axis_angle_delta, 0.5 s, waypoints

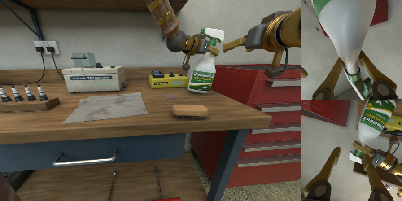R 643 85 1056, 82 56 -10, -56 83 0, 60. L 733 185 1046, 91 -38 -15, 39 92 0, 22. Camera 158 60 1021, 71 60 -37, 65 -76 -1

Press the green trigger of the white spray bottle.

right position: 0.1 0.0 0.0
left position: 0.0 0.0 -0.9; rotation: 0.12 0.99 0.06 0.9; gripper: 5.6
